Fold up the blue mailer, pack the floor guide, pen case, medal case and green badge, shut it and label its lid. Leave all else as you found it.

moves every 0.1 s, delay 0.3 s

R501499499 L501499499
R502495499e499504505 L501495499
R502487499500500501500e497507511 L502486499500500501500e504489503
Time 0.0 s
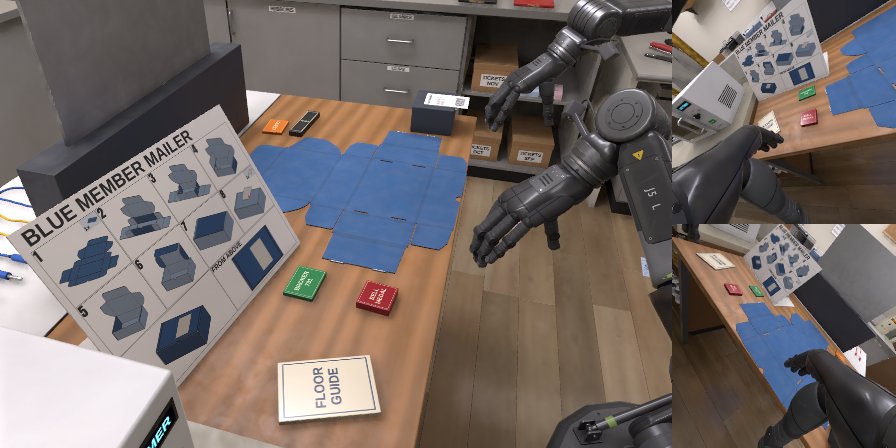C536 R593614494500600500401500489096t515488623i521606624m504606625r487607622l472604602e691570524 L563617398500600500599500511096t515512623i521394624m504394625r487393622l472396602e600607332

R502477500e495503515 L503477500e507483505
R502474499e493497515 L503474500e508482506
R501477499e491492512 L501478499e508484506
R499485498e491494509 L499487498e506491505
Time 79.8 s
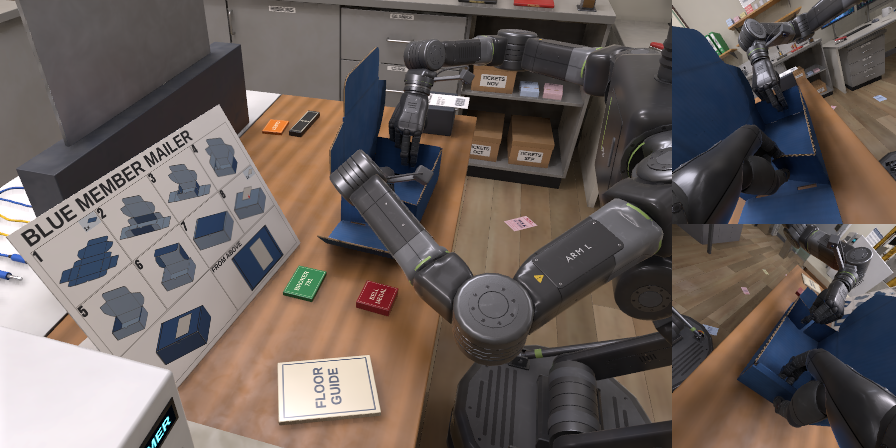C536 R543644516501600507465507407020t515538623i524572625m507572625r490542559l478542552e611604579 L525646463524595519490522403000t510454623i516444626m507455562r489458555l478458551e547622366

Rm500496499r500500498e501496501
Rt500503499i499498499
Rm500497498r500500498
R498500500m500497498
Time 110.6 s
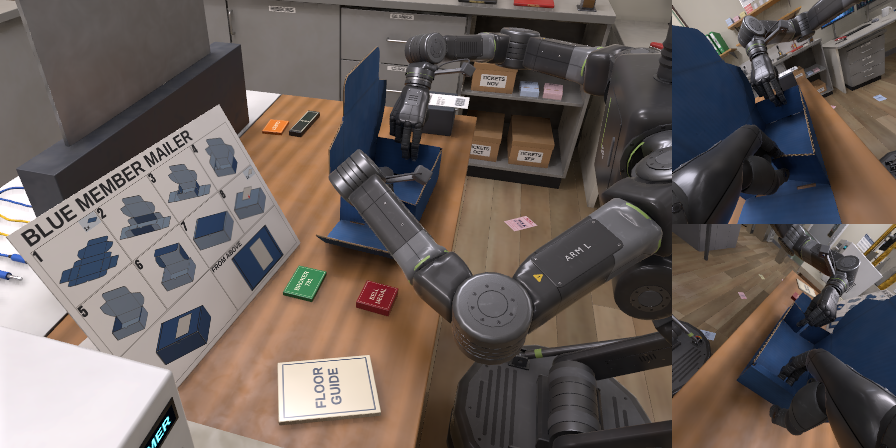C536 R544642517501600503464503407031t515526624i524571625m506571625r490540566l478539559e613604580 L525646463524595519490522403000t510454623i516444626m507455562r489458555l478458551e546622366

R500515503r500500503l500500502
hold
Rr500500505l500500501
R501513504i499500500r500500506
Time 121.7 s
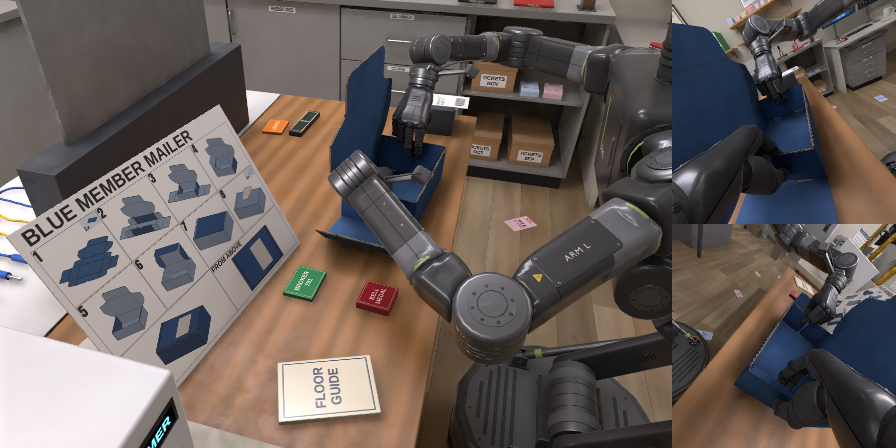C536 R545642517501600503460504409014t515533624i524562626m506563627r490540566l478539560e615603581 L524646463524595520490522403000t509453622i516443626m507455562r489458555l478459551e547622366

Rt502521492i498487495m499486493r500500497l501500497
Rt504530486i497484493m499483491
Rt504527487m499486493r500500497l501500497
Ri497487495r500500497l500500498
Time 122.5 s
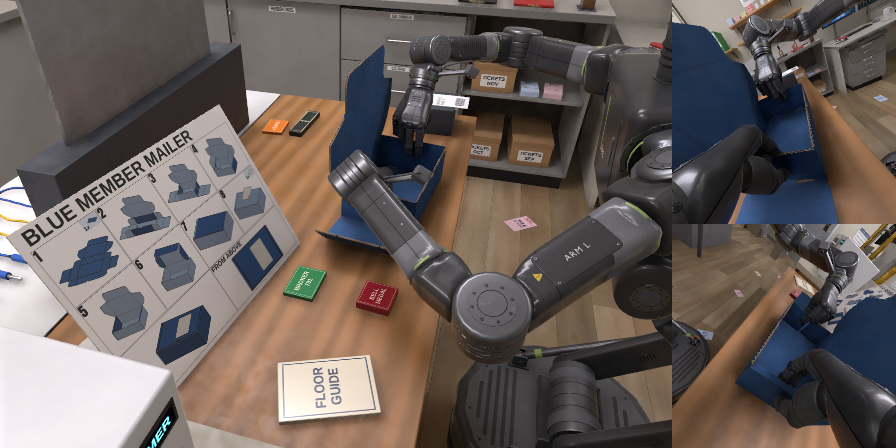C536 R545642518502600503460504409004t515539622i524557624m507557625r490540562l479539556e615603581 L524646463524595519490522403000t509453622i516443626m507455562r490458555l478459551e547622366

R499501499
R499505499r499501498l500501498
R499509499
R499513499
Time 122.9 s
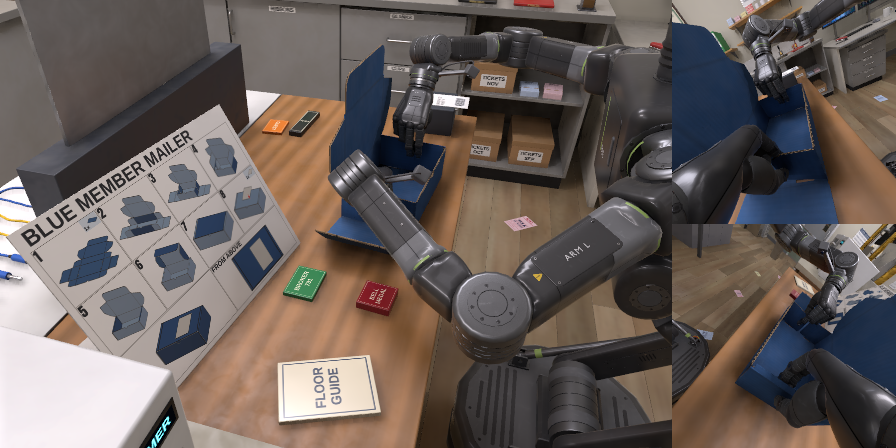C536 R545642518502600503460504409004t515539623i523557625m507557625r491540559l479540553e615603581 L524646463524595519490522403000t509453622i516443626m507455562r490458555l478459551e547622366

R499518499t504525488r500501499l500501499
R499522500
R500524501
R500523501
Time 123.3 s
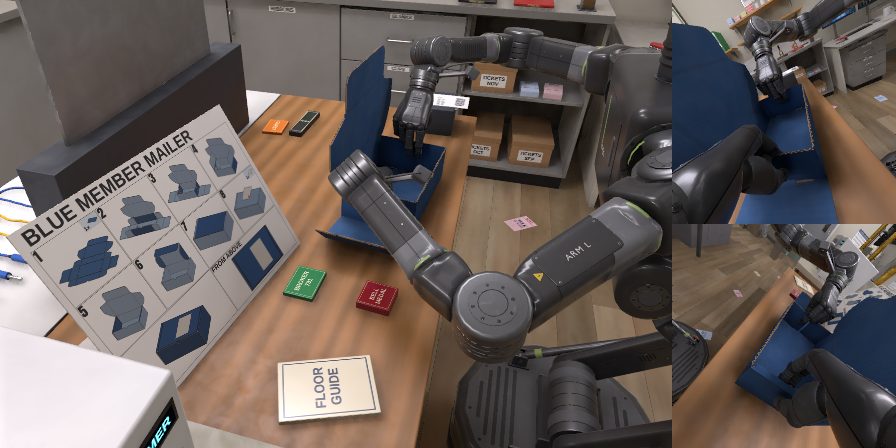C536 R545643518501600503459503409003t515538623i523556624m507556624r490541557l478541552e615604581 L524646463524595519490522403000t509453622i516443626m507455562r490458555l478459551e547622366

R500526502
hold
hold
hold
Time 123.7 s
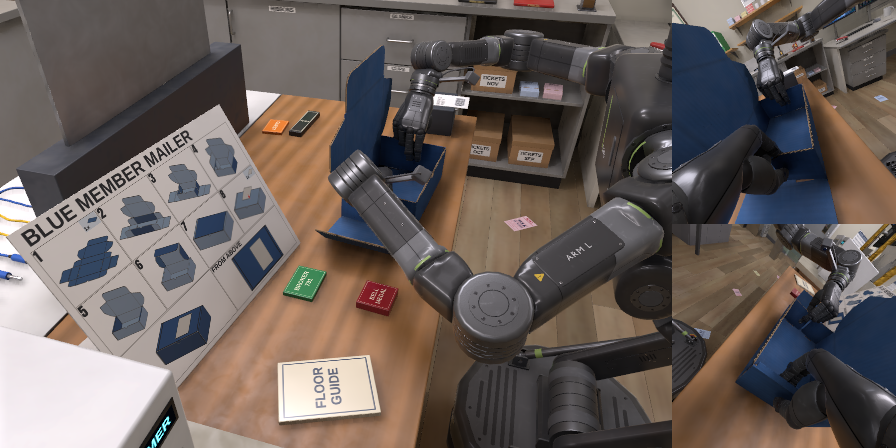C536 R545645517499600503459502409003t515536623i523554624m506554622r490543555l478542551e616605581 L524646463524595520490522403000t509453622i516443626m507455562r490458556l478459551e546622366

R501524503t502523491i499494498m499493498r500501502
Rt502519493i499496498m499495499
R502525503t501516494i499497499m499497499r500500502
Rt501514495i500498499m500498499
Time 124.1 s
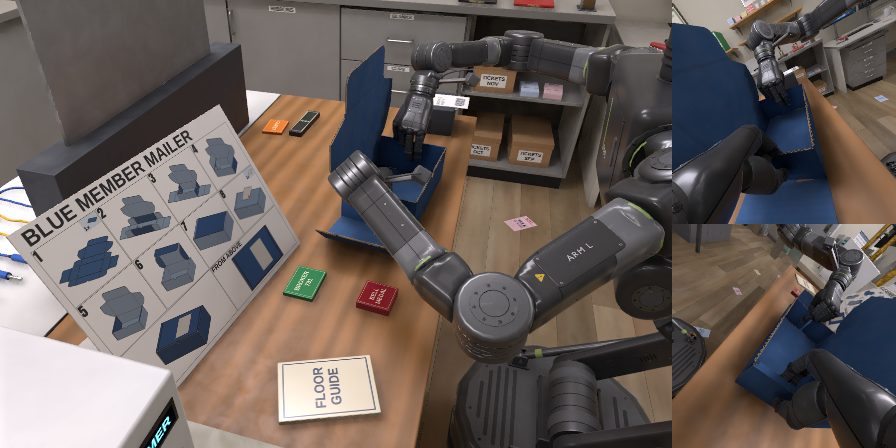C536 R545646517498600504460503408003t516535623i523554623m506554622r490543554l478542551e616606581 L524646463525595520490522403000t509453622i516443626m507455562r490458556l478459551e546622367

R502525504t501513496i500499500
R503525504t500512497m500499500
Rt500512497i500501500
Rt500512497m500500501
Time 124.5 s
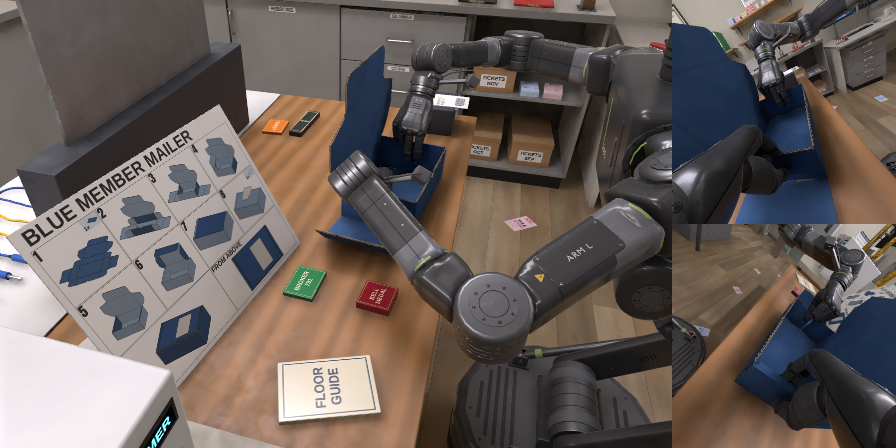C536 R544646517498600505460503408005t516534623i522554623m506554623r490543553l478542551e615606581 L524646462525595520490523403000t509453622i516443626m507455562r490458556l478459551e546622367

Rt500511497
hold
hold
R503524504t500511497
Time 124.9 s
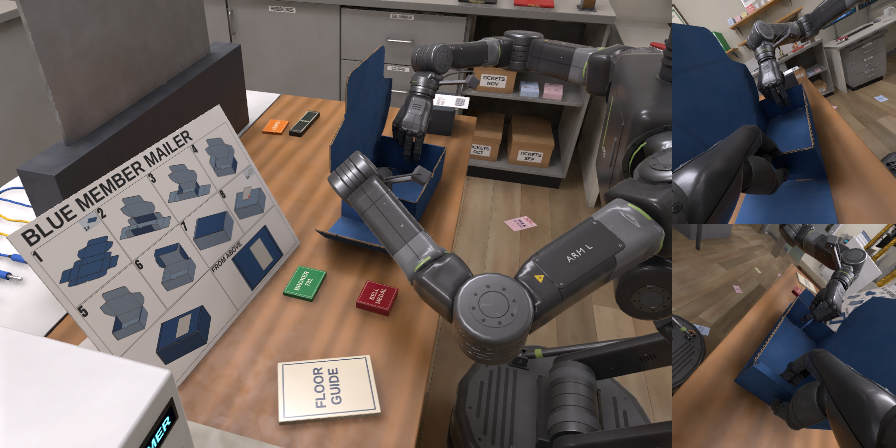C536 R544647517497600505460504408007t516532624i523555623m506554624r490543552l478542551e615606581 L524646462525595520490523403000t509453622i516443626m507455562r490458556l478459551e546622367

R502524502m500500499
R502525501
R501525500t500511497
hold
R502525501i500500501
R502524502
hold
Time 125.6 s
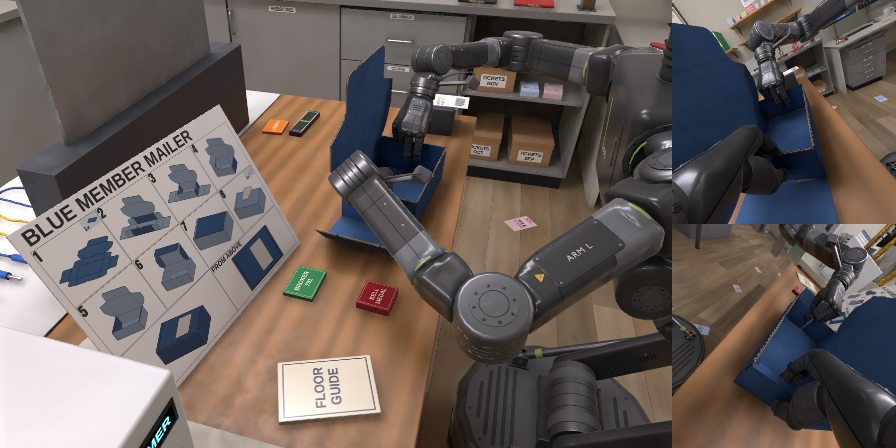C536 R544647516497600505460504408009t516531625i523555623m506554623r490542551l478542551e615606580 L524646463525595520490522403000t509453622i516443626m507455562r490458555l478459551e546622367

hold
Rt501517495i500499499m500499500
Rt502526491i499494497m500495498r500500506l501499501
Rt503534486i498491495m499491495
Ri499492497m499492496r499501506
Ri499495498
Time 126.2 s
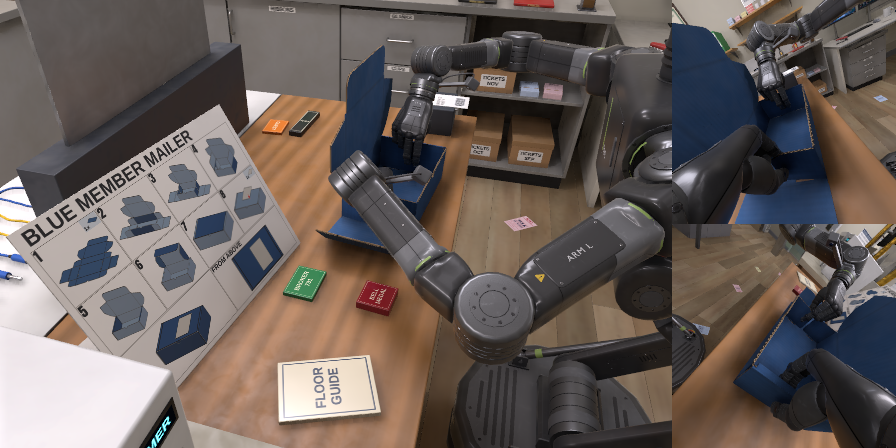C536 R544647516497600506460504408010t515529625i523554624m506554623r490542550l478542551e614606580 L524646462525595520490522403000t509453622i516443626m507455562r490458555l478459551e546622367

Rr499501505l500501500
hold
hold
R502524503t502528489i500498499m501498499
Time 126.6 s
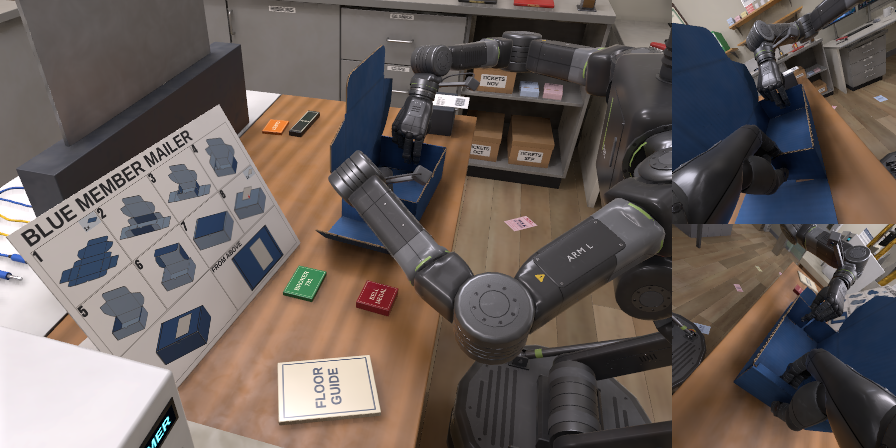C536 R544647516497600506460505408004t515530625i522550622m505549621r490542551l478541551e614606580 L524646462525595520490522403000t509453622i516443626m507455562r490458555l478459551e546622367

R502525503t502524492i501500500m501500500
R502526503t502522493i500501500m500501500
R502527504t501520494i500502501m500501501e505508501
R503527504t501518495i500502501m500501501
R503528504t501517495m500501501
Ri500501500m500501500
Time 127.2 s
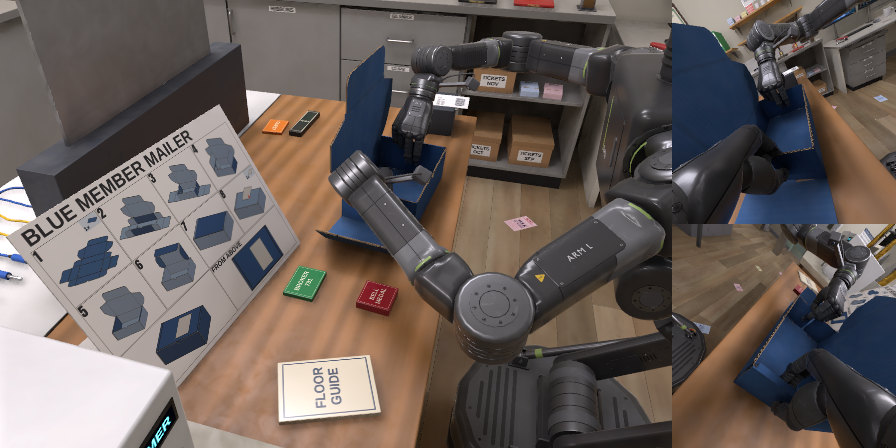C536 R544647516497600507460505408006t516530625i522551622m506551622r490542550l478542551e614606580 L524646462525595520490522403000t509453622i516443626m507455562r490458555l478459551e546622367

Rt501516495i500501500
Rm500501500
Rt501516496i500501501
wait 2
R503523505
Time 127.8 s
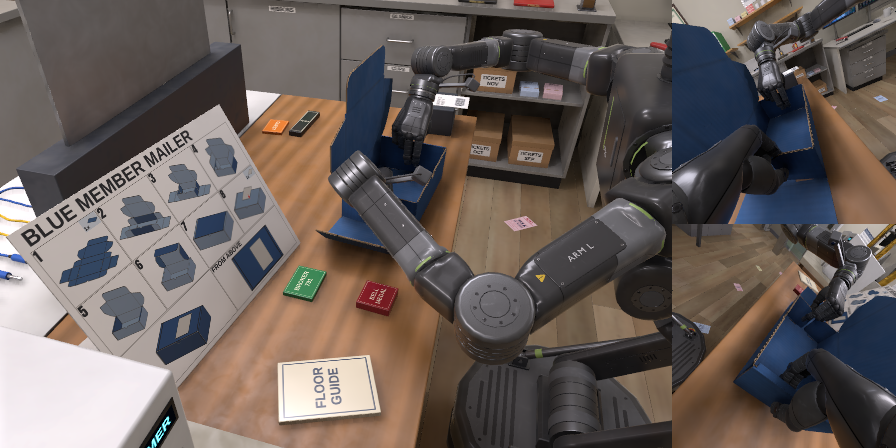C536 R544648516497600507460505408010t515529625i522554624m506553623r490542550l478542551e614605580 L524646462525595520490523403000t509453622i516443626m507455562r490458555l478459551e546622367

R503518505t501516496
R503513505
R503507505
R502502505t501515496r500501505
R502497504
R501493503
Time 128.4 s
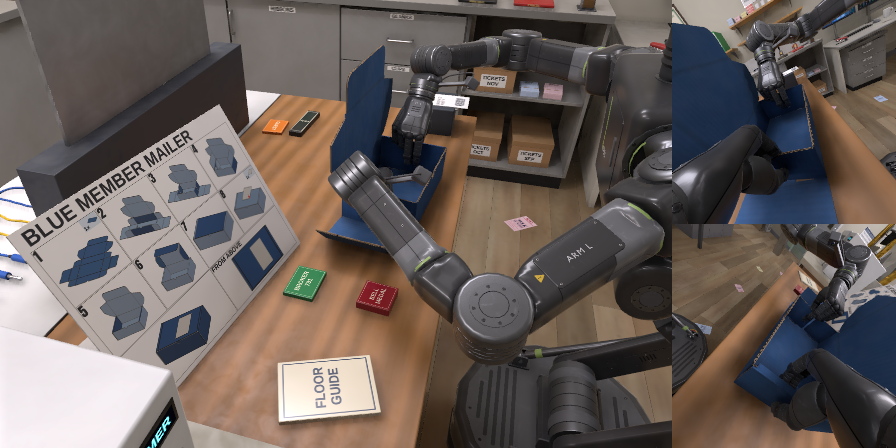C536 R544647516498600506461505408008t515530625i522554624m506553623r490542551l478542551e614605580 L524646462525595520490523403000t509453622i516443626m507455562r490458555l478459551e547622366

R500490502i500497499m500496499
R499490501i500496498m500495498
R499493501i500495498m500494497
R500496501m500493497
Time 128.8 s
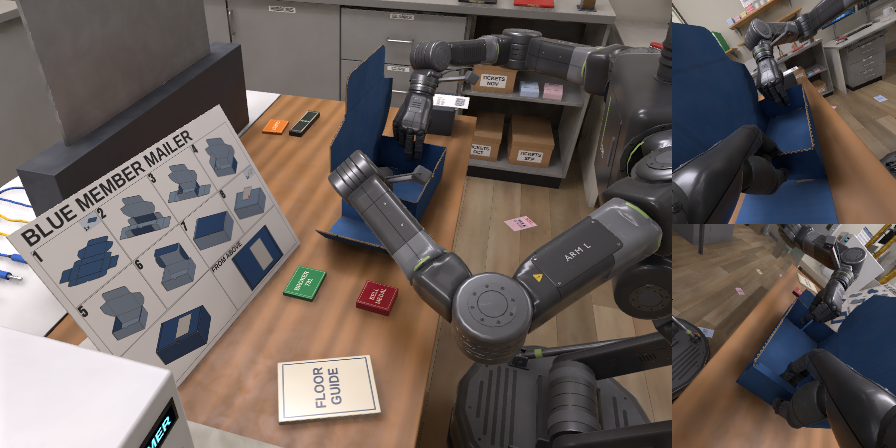C536 R545645517501600505460505408006t515535624i523556625m506556624r490544556l478542551e615604580 L524646463525595519490522403000t509453622i516443626m507455562r489458555l478459551e547622366

Rt501509498
hold
hold
hold
